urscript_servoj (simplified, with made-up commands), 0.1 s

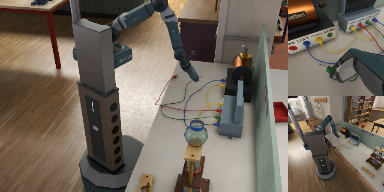R joints 50 53 111 -14 79, 438 -393 855, 64 16 -75, -33 -83 -46, 5, tips 16 32 124, 16 58 126, 7 45 63. Torso joints 732. Base. Camera -1240 -1388 1970, 63 55 -54, 65 -76 -2
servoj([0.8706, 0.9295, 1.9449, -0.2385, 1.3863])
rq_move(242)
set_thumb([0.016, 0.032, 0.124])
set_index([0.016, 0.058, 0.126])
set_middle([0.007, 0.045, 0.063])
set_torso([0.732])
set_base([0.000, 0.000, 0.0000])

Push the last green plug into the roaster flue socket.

servoj([0.9078, 0.9520, 1.8793, -0.1561, 1.5112])
rq_move(255)
set_thumb([0.017, 0.041, 0.122])
set_index([0.018, 0.049, 0.123])
set_base([0.000, 0.000, -0.0003])
